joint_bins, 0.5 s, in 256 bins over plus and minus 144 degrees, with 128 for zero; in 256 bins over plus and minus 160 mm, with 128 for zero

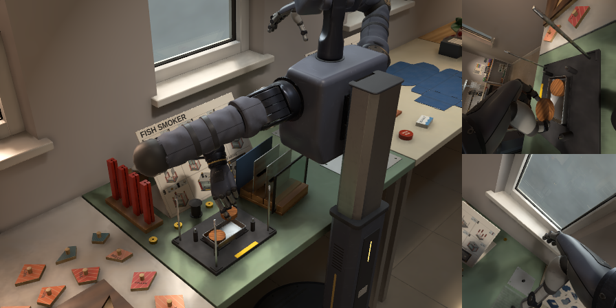R joints 114 57 -65 130 96 -101 67, 383 -181 466, 0 0 -100, 99 14 0, 96, tips 15 -26 114, 21 121 115, 4 121 116, -13 121 112, -29 118 92. L joints 53 76 -94 141 85 -99 -160, 146 298 92, -23 -26 -94, 75 -67 1, 30, tips 15 -15 124, 15 -76 126, 6 -45 63, -10 -42 56, -22 -41 51. Torso joints 759. Base. Camera -812 1096 1062, 65 -55 -53, -65 -76 -1

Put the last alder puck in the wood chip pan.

128 128 128 128 128 128 128 255 128 128 128 128 128 128 128 128 128 128 128 128 128 128 128 126 127 126 127 124 130 128 40 128 128 128 128 128 128 128 128 128 128 128 128 128 128 128 128 128 128 128
